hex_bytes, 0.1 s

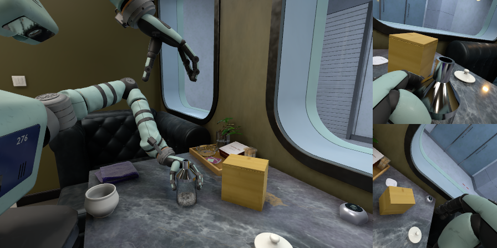R -35 -13 409, 0 100 0, 99 0 15, 81, tips 13 -10 103, 18 89 104, 3 90 105. L -5 295 500, 11 54 -83, -99 0 -13, 58, tips 13 -5 104, 18 -75 105, 4 -76 105. Camera 1105, 0 21 98, 100 2 0

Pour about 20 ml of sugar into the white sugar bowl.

8008008008008008000008008008008008008008008008008008008008008008006548007F2800800812800800813800
